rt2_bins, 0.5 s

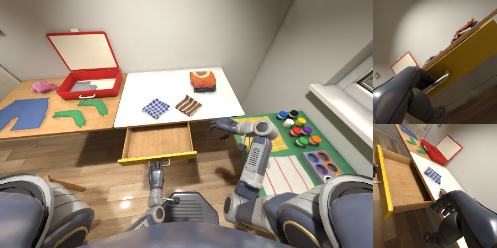R 440 -158 872, 15 19 -97, 60 76 24, 52, tips 15 13 125, 21 80 126, 4 81 125, -12 81 121, -27 83 109. L 316 149 674, 67 7 -74, -74 -8 -67, 41, tips 15 -19 124, 21 -74 125, 4 -75 125, -13 -75 121, -28 -78 109. Base. Head 0 54. Camera 105 0 1431, 58 0 -81, 0 -100 0

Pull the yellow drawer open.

0 131 130 132 128 128 128 116 128 128 128 128 128 128 128 128 128 128 128 128 128 128 128 127 128 144 128 128 128 146 128 128 128 128 128 128 128 128 128 129 128 129 128 128 128 128 128 128 128 128
